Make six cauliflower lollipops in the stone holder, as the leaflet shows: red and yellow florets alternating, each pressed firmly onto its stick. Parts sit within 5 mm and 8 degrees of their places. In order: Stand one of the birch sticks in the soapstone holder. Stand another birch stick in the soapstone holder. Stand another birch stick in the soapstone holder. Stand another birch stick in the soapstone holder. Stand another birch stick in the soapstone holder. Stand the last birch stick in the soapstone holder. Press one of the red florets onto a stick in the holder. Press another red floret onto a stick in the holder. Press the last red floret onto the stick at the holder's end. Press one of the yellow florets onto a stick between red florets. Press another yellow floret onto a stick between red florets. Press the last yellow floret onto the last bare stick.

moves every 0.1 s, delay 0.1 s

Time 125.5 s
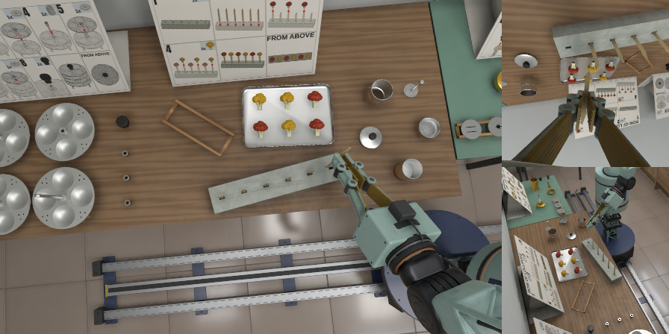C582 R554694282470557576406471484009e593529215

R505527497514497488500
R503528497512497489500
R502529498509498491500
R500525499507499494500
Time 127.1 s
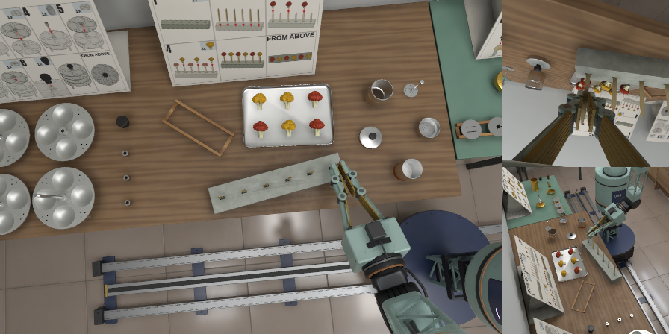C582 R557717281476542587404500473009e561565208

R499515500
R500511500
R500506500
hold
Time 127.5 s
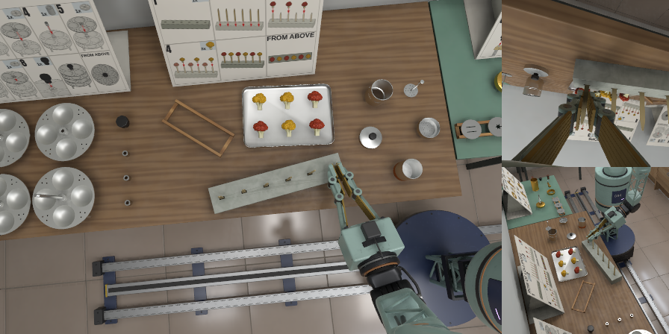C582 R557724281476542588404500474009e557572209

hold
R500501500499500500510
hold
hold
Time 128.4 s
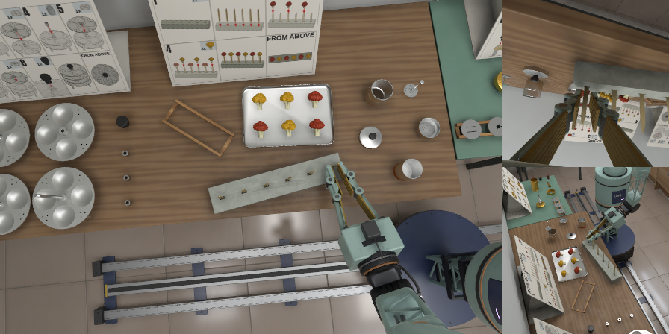C582 R557724280476543587404500473019e557572209

R503476490496499502500
R502468494492500505500
R503468498489501506500
R500474501486502506539
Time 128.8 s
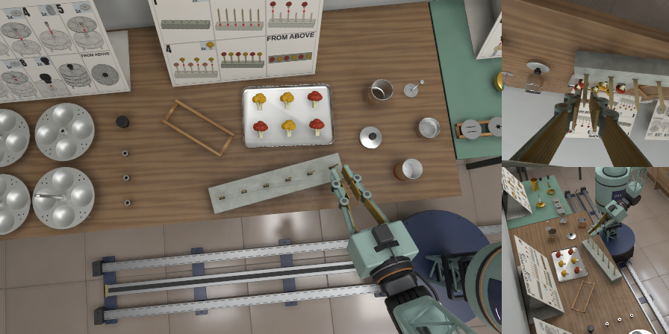C582 R558713277472547584404493472019e565559207

R499477506484503507500
R499478509482503507500
R498480514481503507500
R497482519481504508500
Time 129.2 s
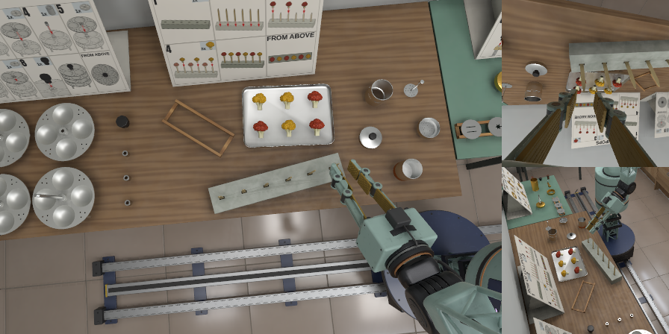C582 R558704279470562573405478480045e586536215

R495486524481504507500
R494490528481504506500
R494493531481503505500
R494498533480502504500
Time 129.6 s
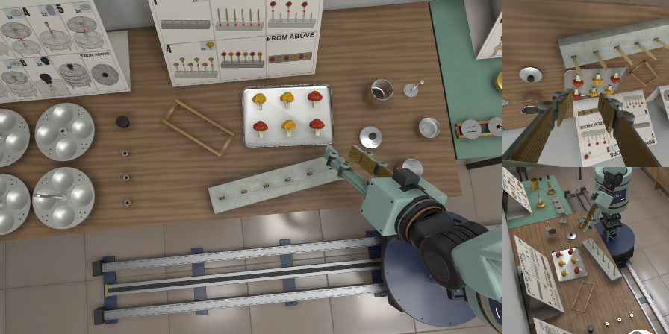C582 R556699290469576557406466494058e607521229

R494501535480501502500
R493504537480500501500
R493507538480498499500
R493510540480497497500
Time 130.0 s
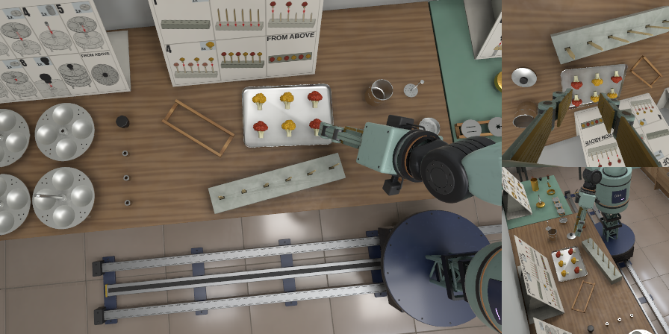C582 R553700304468589534407464506058e620518245

R492510539481496496500
R489510538483495493500
R490514536484494492500
R493519535486493491500
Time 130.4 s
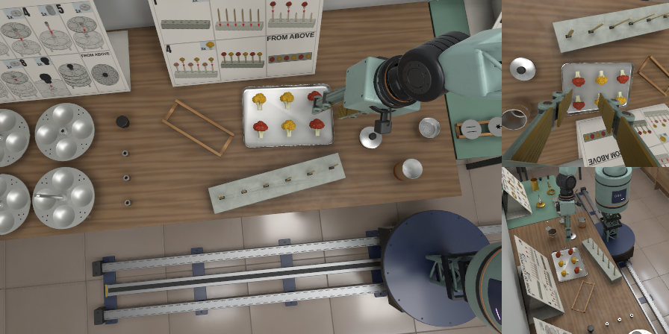C582 R550705320476597507403476509058e622526265

R495521532488493490500
R495522529490493489500
R495525526492494490500
R496525521495496492500
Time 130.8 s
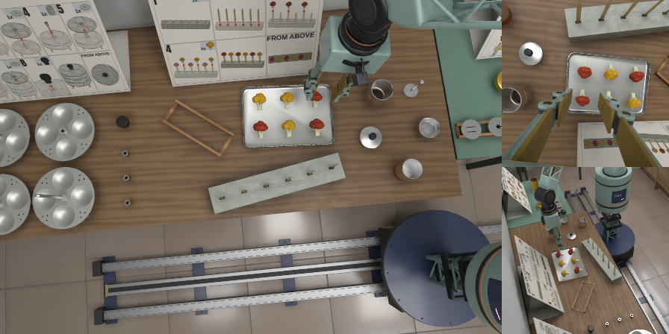C582 R547714334493599487400493501058e613544283

R498522514498498495500
R499517508500500498500
R500510503
R499504500501500501500
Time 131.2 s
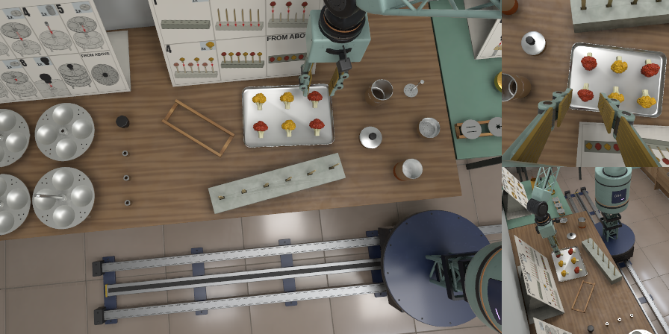C582 R547722339501598482400501499058e606558292

hold
hold
hold
R500506500500499500500
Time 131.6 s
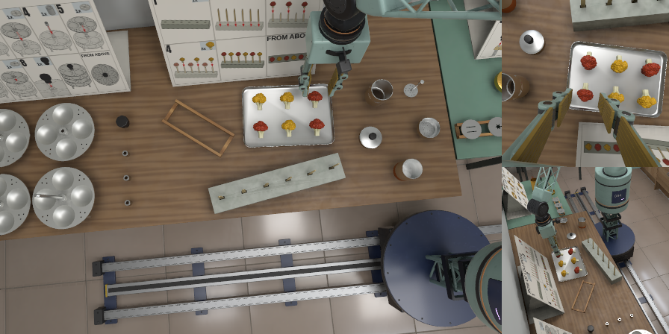C582 R547722339500598482400500498058e606558292

R500514499500498500500
R499523498
R500526498500499500500
R500521500
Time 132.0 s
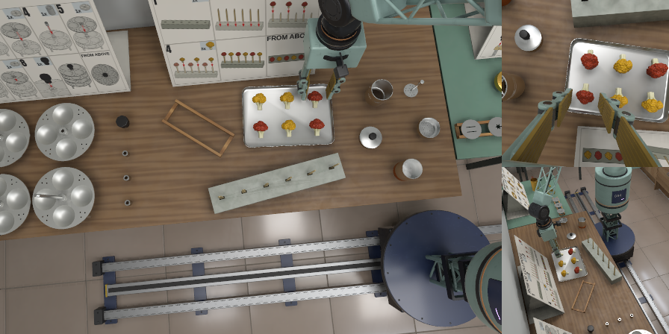C582 R546729338501598482400500496058e604561293

R500513500
hold
R500501500
hold
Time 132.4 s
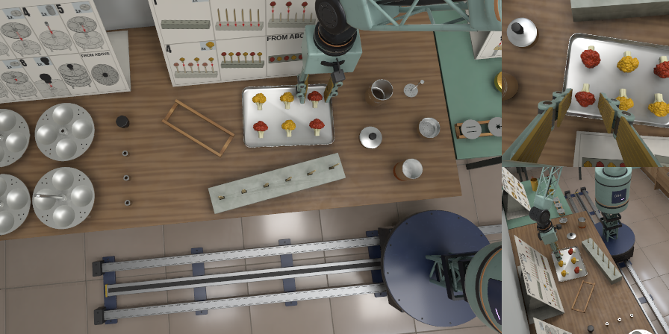C582 R546734338501598482400500496058e602565295

R500500500501500500477
hold
hold
hold
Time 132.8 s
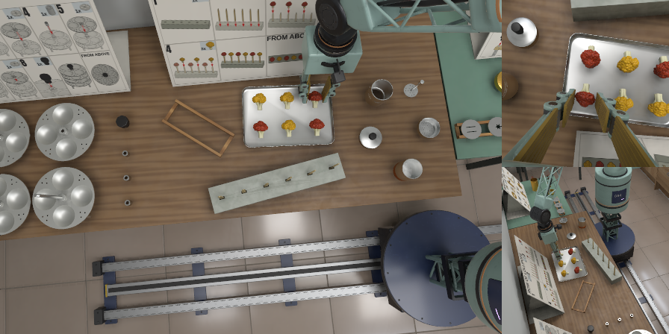C582 R546734338501599483400500496042e602565295

hold
hold
R500494500
R500486500501500502495
R500473498503501505500
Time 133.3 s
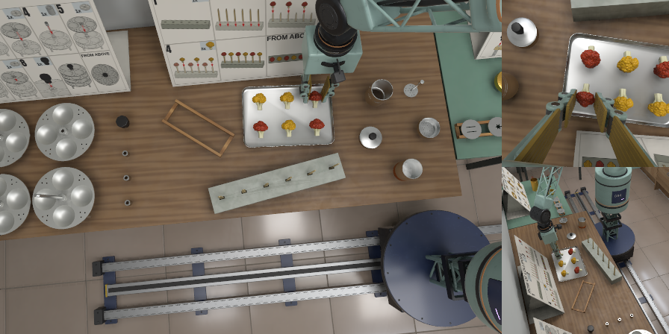C582 R546733338501599483400500496039e602564294

R500464495505502508500
R499461490507504511500
R498465487509505513500
R498469483511505513500
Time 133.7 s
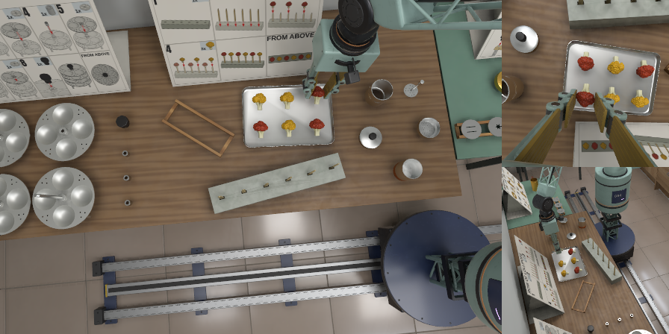C582 R546720336489599491401489499039e611549287

R498470479512505512500
R498472475514505510500
R497474471515504508500
R497477468517503505500
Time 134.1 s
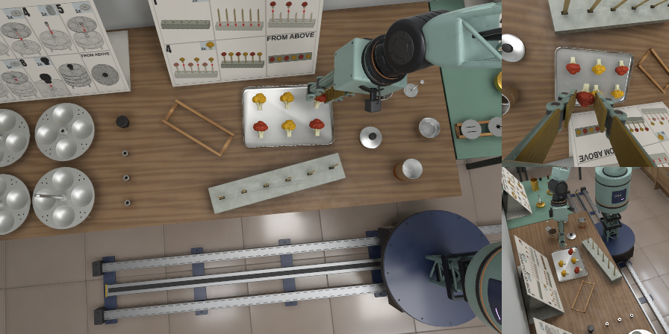C582 R545707328470595511405470503039e620530271

R497481466518502503500
R498486465518500501500
R501491465518500499500
R499491466518499496500
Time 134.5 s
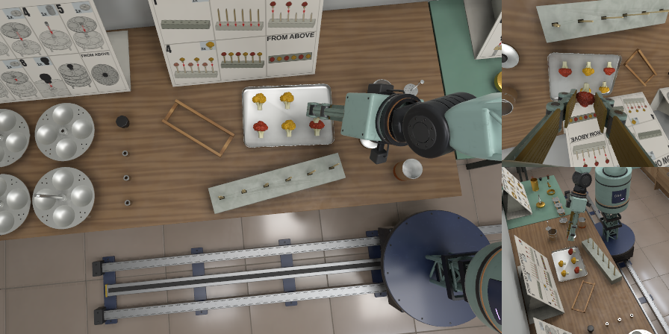C582 R544697313465586536407463496039e619520251

R498494467518499495500
R496497469518499494500
R496498469518499493500
R496500470518499492500
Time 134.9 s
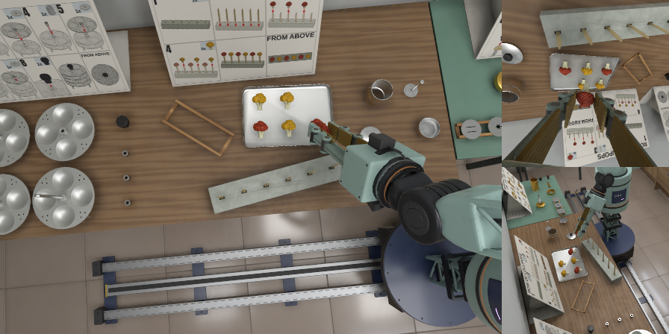C582 R544694300468576557406471485039e611520234

R495502471518499492500
R495505472517499492500
R495508473515498493500
R495513476512498493500
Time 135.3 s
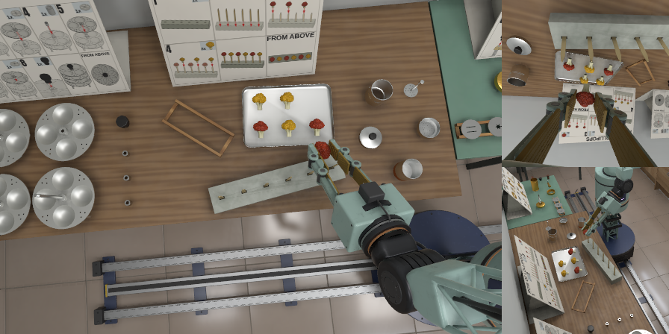C582 R543693287474563573404487477039e596527218

R495517480508498494500
R496516487504499496500
R498512494502499498500
R499506499500499499500
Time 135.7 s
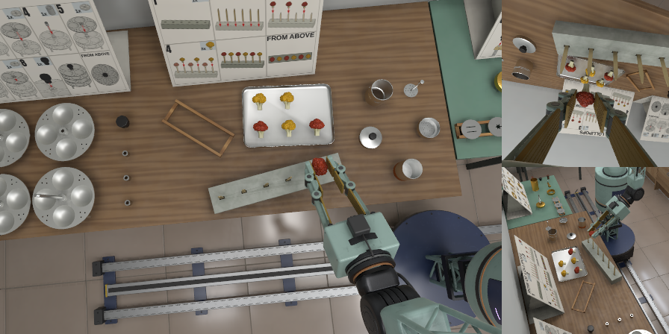C582 R542699279477554581404498474039e583537208

R499502500
hold
R499500500499500500500
hold
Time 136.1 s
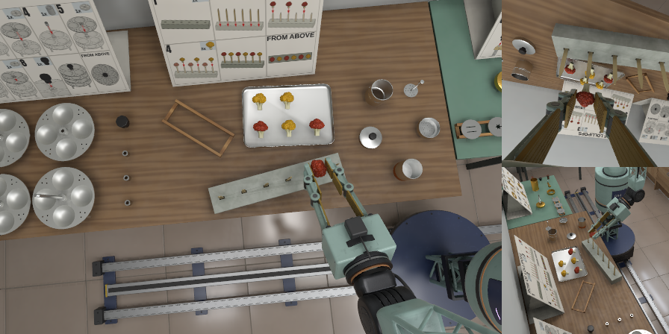C582 R542700278477554581404499473039e582538208

R500500500
R500501500
R500504500
R500508500
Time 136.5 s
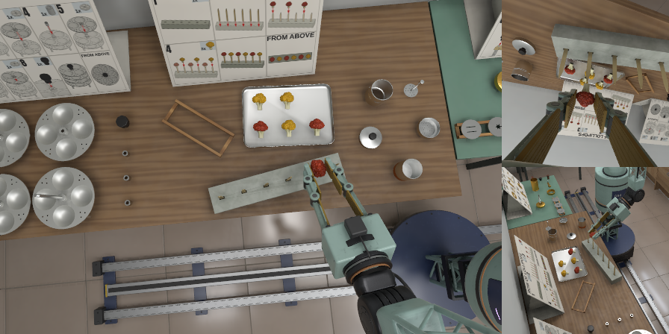C582 R542701279477555580404499473039e582538208

R499510499
R499511500
R500509500
R500507500
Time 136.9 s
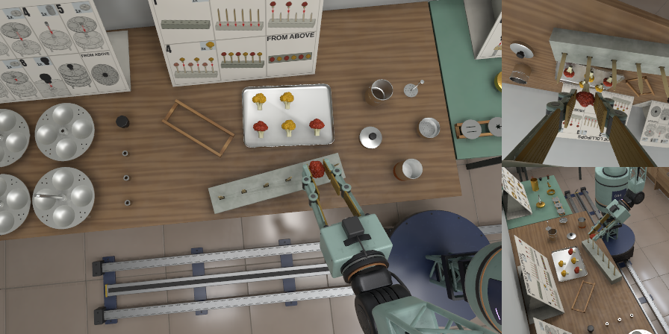C582 R541705278477555581404499473039e579542209

R500504499
R500502500
hold
hold
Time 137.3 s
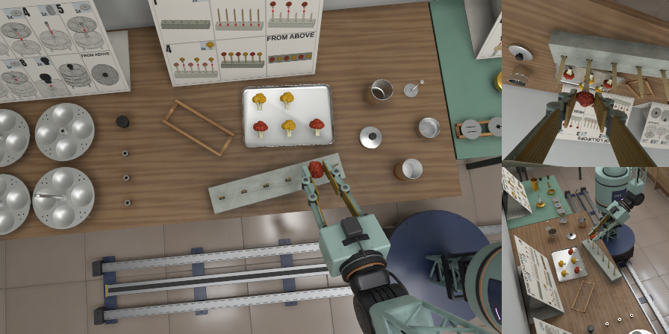C582 R541706279477555581404499473039e577543209

R500499500
R500497500
R500496500
R500496500
hold
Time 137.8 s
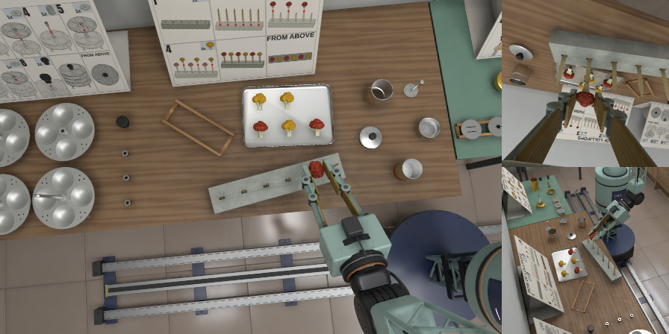C582 R541705278477555580404499473039e578542209

hold
hold
R500501501
R500502502499500499500
R499503502498500499500
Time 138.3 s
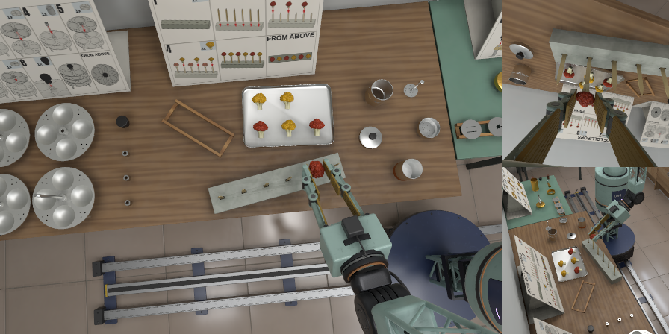C582 R541705279477555580404499473039e579542209

R499502501498500500510
R500501500499500500509
R500501500
hold
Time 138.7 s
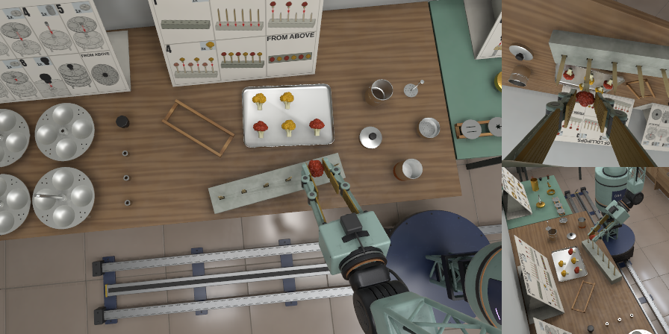C582 R541706279478557579404500473045e579541210

hold
hold
R501494497
R502488495499499501500
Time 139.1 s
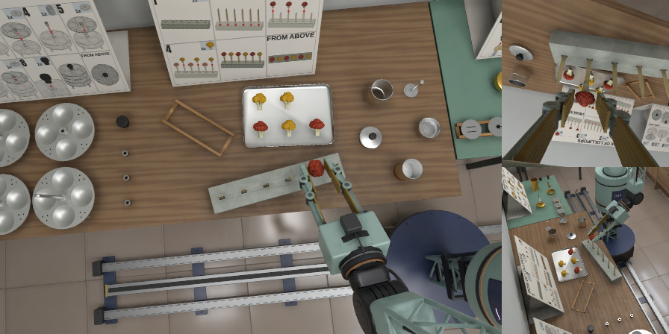C582 R541706279478557579404500473048e579542210

R504479498497499503500
R504475505494500506500
R504481514490502507500
R504492520486503507510
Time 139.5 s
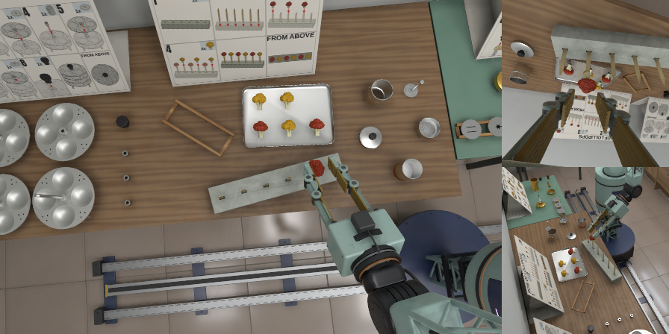C582 R543697279474560576404492473048e588533211

R502501522483502507500
R502502520482501507500
R502503519481501506500
R502504519481501505500
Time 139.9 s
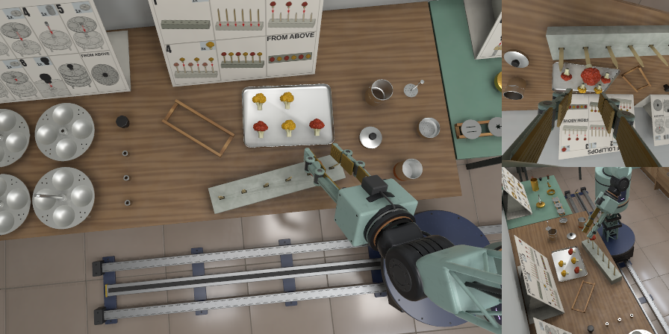C582 R544697288470573561405477481058e602524224

R503505519481501504500
R503506519480501504500
R502507520480500503500
R502509521480500501500
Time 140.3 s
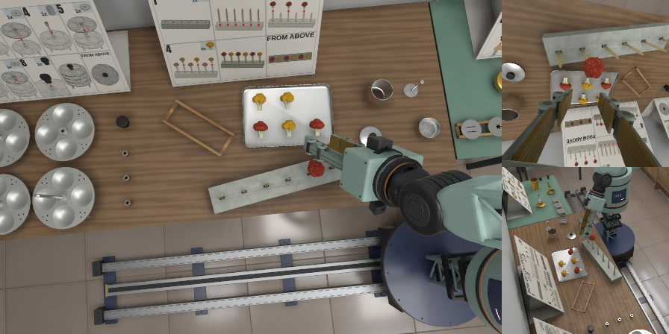C582 R545700296467585541406468491058e613519238

R502511521481499498500
R502511521481499497500
R500510521482498495500
R500512520483497493500
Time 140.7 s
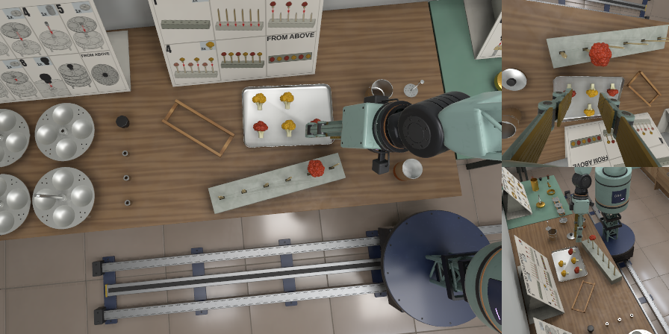C582 R546705305470594516405470499058e618522254

R501516519484496491500
R502518518486496489500
R502519516488496488500
R502521514491496488500
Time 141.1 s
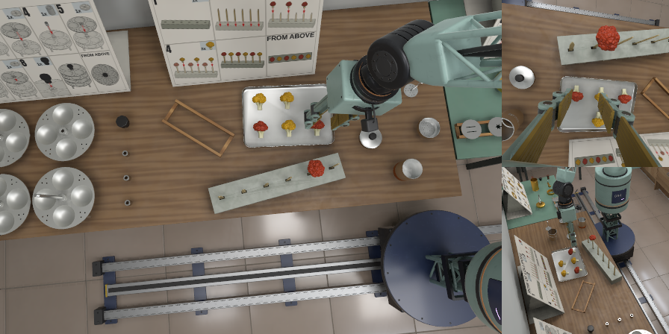C582 R547711313485599493401485499058e615533269

R502523511494497490500
R501523508496498492500
R501518504498499495500
R500512501
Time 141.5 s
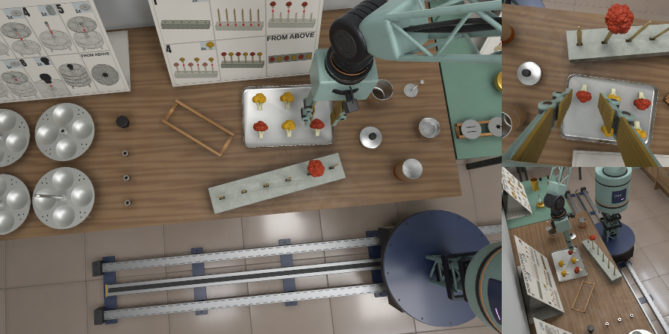C582 R547720317499598483400499496058e606547279

R500505499501500500500
R500502500
R500500500500500500500
hold
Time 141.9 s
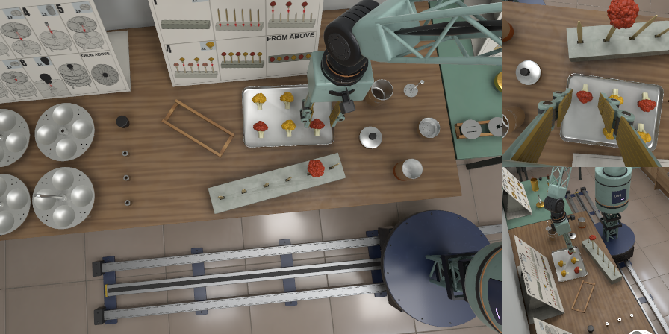C582 R547722317500598483400500496058e604549281

hold
R500507501
R500514501
R500523501
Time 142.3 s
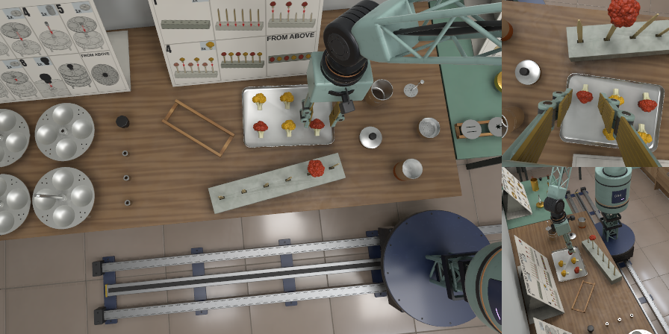C582 R547724318501598482400500496058e604550281

R500525501
R500521501
R500513500
R500505500
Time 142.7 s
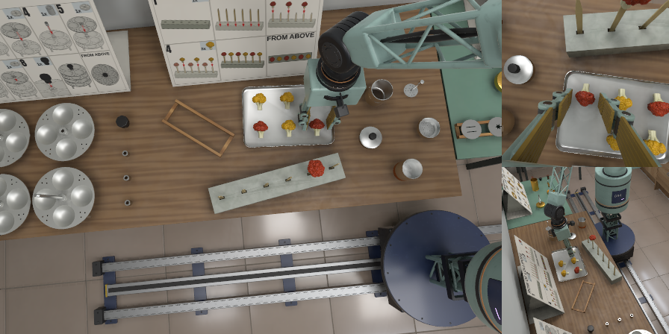C582 R547734318501598482400500496058e600556284

hold
hold
R500500500500501500477
hold
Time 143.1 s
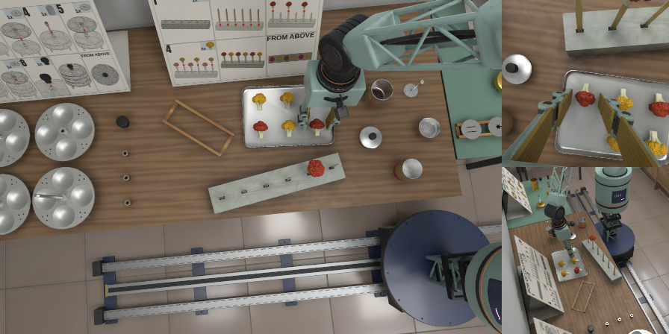C582 R547734318500598482400500496058e600557285

hold
hold
hold
hold
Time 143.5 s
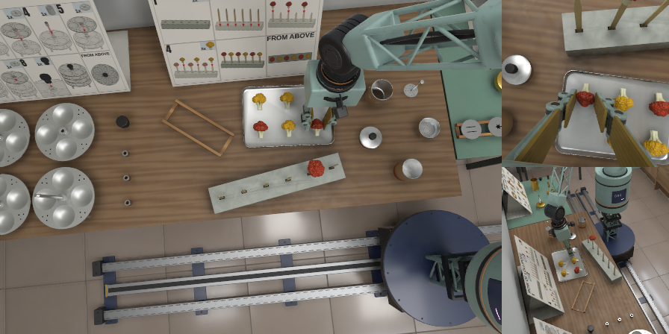C582 R547734318500598482400500496039e600557285

R500494500501500500500
R500486500502500502500
R499473498503501505500
R497465496504502508500
R494462492506503511500
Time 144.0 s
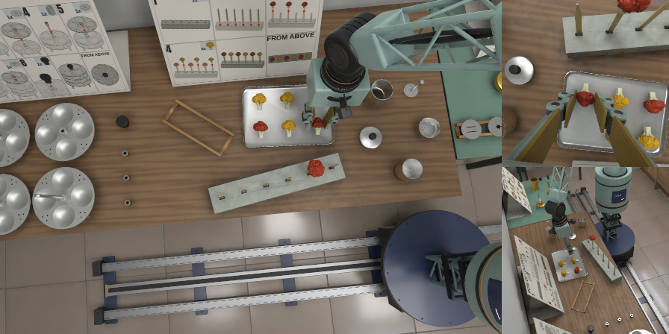C582 R547729318497599485400496497039e603551282

R492466490509503514500
R489469487511503514500
R488470484513502512500
R485473481514501510500
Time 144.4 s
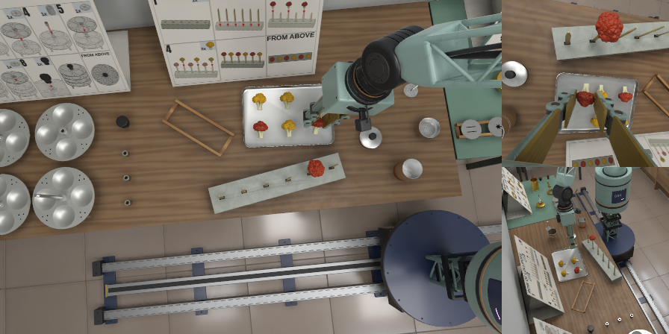C582 R544713314478597499403478500039e613534270

R484475479516501508500
R483478476517500506500
R481480475518499504500
R481485474518499502500
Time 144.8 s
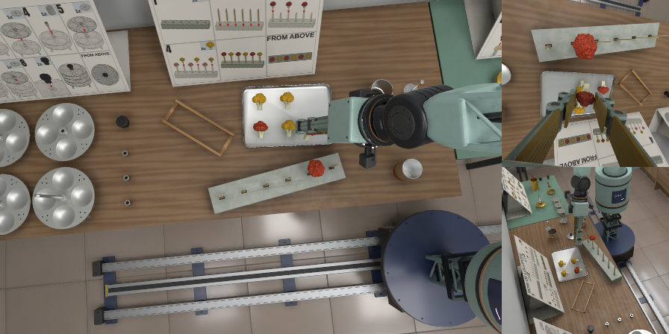C582 R537702305466591521406466494039e616523253

R482488474518499500500
R482490474519498498500
R480491474519498498500
R479494474519499496500
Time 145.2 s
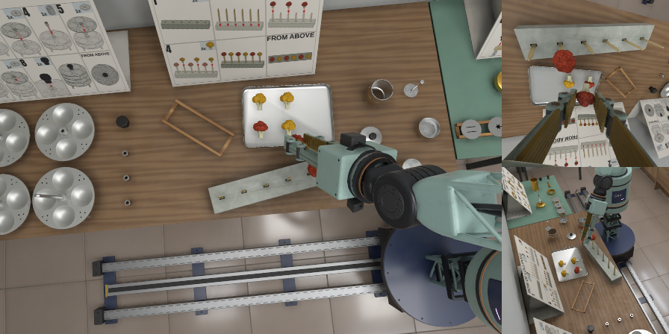C582 R529696294463582544407468483039e609521235

R481496474519500495500
R481499475518500494500
R480500475518501494500
R480504475517502494500
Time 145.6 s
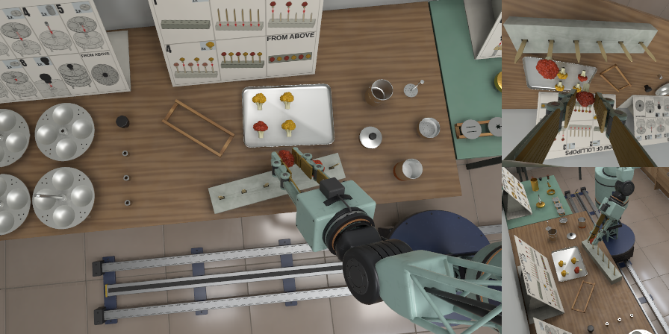C582 R521693283468570563406480474039e597526219

R481508476516502494500
R484512479513501495500
R486516483509500496500
R491515490505499497500
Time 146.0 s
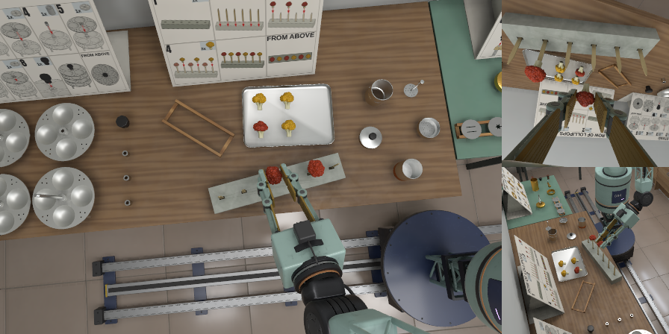C582 R514696273476558578404495474039e582538204

R495511496
R499506499
hold
hold
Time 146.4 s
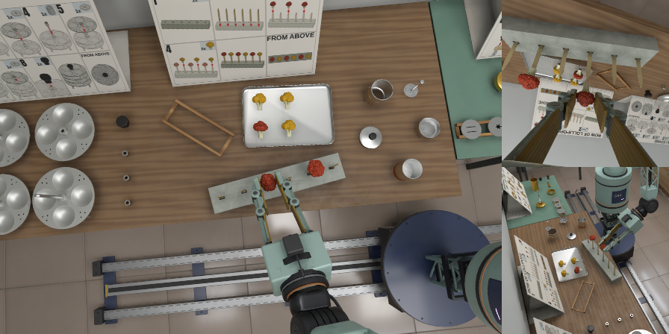C582 R512701270477555580404499473039e575545201

hold
R499504501
R499508502
R499511501
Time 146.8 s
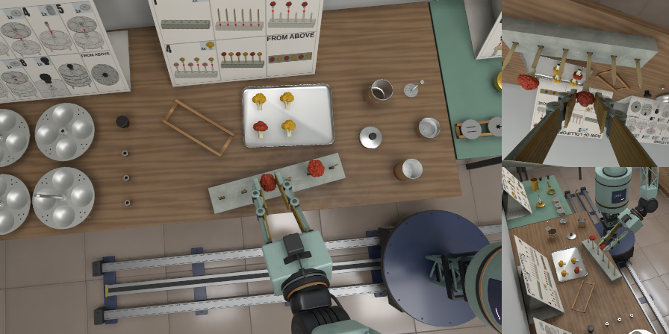C582 R512701270476555580404498473039e575545201

R500510500
R500509499
R500508500
hold
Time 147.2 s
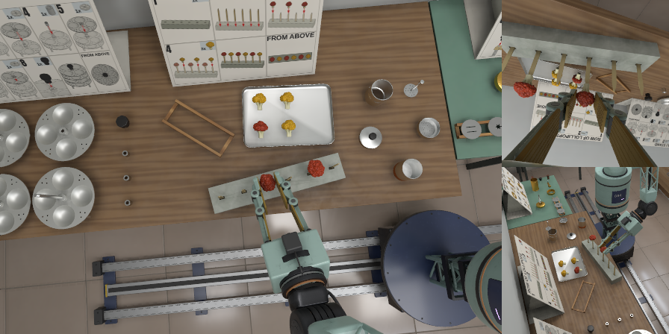C582 R511705271477555580404498473039e573548201

hold
R500499500
R500497500
R500496500
